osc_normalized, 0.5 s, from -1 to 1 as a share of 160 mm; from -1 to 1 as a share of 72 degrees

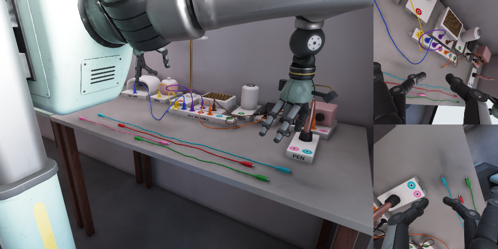R 420 -446 907, 5 -2 -100, -92 39 -5, 29, tips 0 -24 145, 23 103 129, 0 22 147, -23 103 129. L 480 73 1023, 45 -33 -83, 29 -82 49, 39, tips 0 30 145, 23 -103 129, 0 -28 147, -23 -102 129. Base. Camera -255 -529 1180, 77 50 -39, 54 -84 -1

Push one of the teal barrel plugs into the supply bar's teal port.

[-0.127, -0.032, -0.440, 0.009, 0.053, 0.277, 0.55, 0.000, 0.000, 0.000, 0.000, 0.000, 0.000, 0.000, 0.000, 0.000, 0.000, 0.000, 0.000, -0.001, -0.002, 0.001, 0.000, 0.000, 0.000, 0.37, 0.000, 0.000, 0.000, 0.000, 0.000, 0.000, 0.000, 0.000, 0.000, 0.000, 0.000, 0.000, 0.000, 0.000, 0.000]
